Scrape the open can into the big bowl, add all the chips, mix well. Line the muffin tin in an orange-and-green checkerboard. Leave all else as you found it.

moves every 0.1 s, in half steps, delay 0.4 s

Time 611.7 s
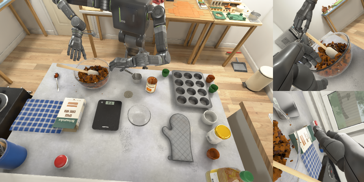C555 R405657432466589471525479406000t564596580i523581605m505584611r487578606l468568591e367602532 L479667416466593513593536490042t515481624i520424625m504425625r487424622l472423610e566672451

R494444574523528464500 L593474489508444488500
R496462551518518475500 L593474489507444487500
L592474490507444487500
L590476489507444487500
L592476487508442488500
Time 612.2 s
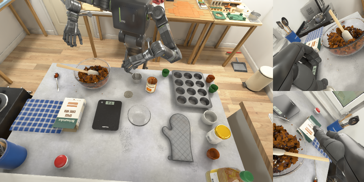C555 R405643452492600494497494400000t564596580i523581605m505584611r487578606l468568591e365598546 L502662412471596503589525537042t515481624i520424625m504425625r487424622l472423610e586669458

L593476486508442488500
L592474487507444487500
L589474488507444487500
L590474486507444487500e527464509
R499498501 L590476486507444487500
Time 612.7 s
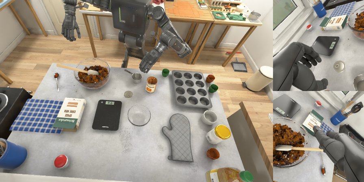C555 R405640456500600500491500400000t564596580i523581605m505584611r487578606l468568591e365598547 L525656409481598497563514577042t515481624i520424625m504425625r487424622l472423610e601660464

L590476486507444487500
L590474486507444487500e531442510
L586476488508446488500e533432512
L558484494505464491500e523450511
L523492499
